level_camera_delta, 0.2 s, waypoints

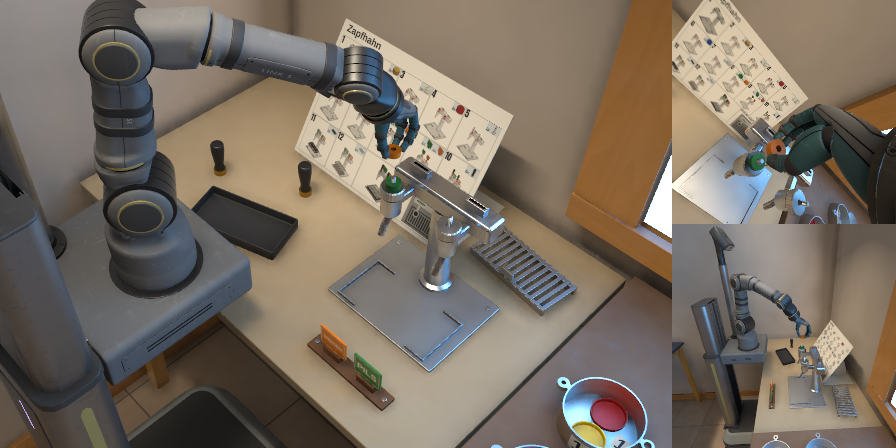R 98 868 970, -3 100 -6, 71 6 70, 19, tips 12 22 104, 20 54 105, 5 55 105. Base. Camera 1198, 1 73 68, 100 -1 0

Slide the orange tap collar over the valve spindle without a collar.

R576508415505534496486t501505499i500498500m500498499 B500500500
